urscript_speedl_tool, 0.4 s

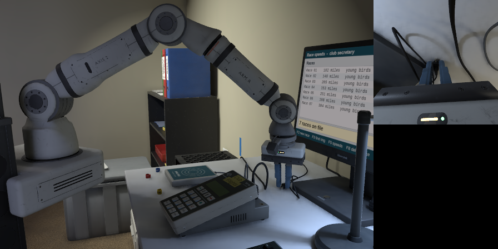R 271 332 854, 8 99 14, -88 0 48, 14. Camera 351, 0 18 98, 100 2 0

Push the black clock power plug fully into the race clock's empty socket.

speedl(in_tool([0.000, 0.001, 0.003, -0.06, 0.26, -0.57]), a=5)
rq_move(223)
